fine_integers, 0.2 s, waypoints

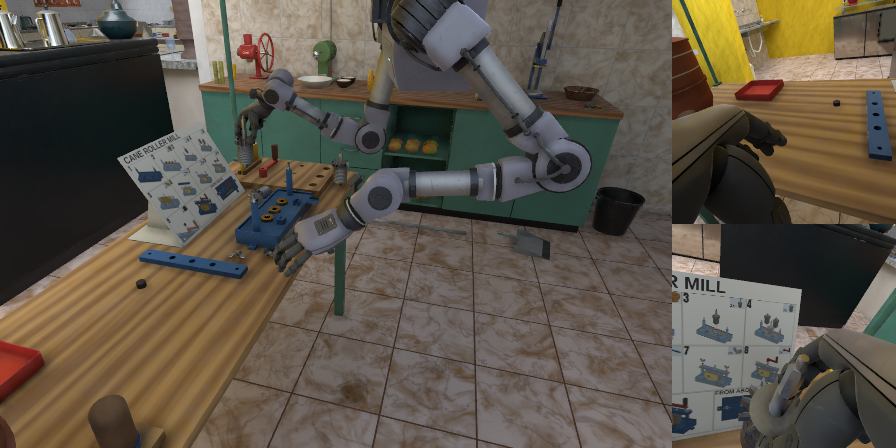R 499 -300 243, 23 22 -95, 69 -73 0, 47, tips 15 17 124, 23 79 125, 5 79 126, -12 43 56, -28 40 51. L 258 281 175, 25 -35 -90, -91 -39 -10, 96, tips 15 12 123, 26 -105 124, 5 -106 125, -16 -106 122, -40 -102 103. Base. Camera 185 1011 645, 1 -88 -48, -100 -2 1
49865,-29961,24268,-27761,-11061,-4443,4677,1454,1694,12428,2336,7862,12533,500,7881,12585,-1177,4287,5602,-2772,4005,5089,25759,28052,17474,24198,-16361,6256,9600,1505,1202,12308,2592,-10546,12442,500,-10623,12529,-1612,-10634,12168,-3973,-10204,10317,0,0,0

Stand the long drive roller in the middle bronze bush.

49965,-30167,24687,-27779,-11073,-4484,3168,1983,5005,11507,2167,6192,12232,500,6096,12027,-1169,4295,5604,-2751,4013,5082,25885,27928,17477,24189,-16355,6275,9600,1501,1196,12309,2592,-10541,12444,500,-10618,12530,-1611,-10633,12168,-3972,-10202,10319,426,5513,-5
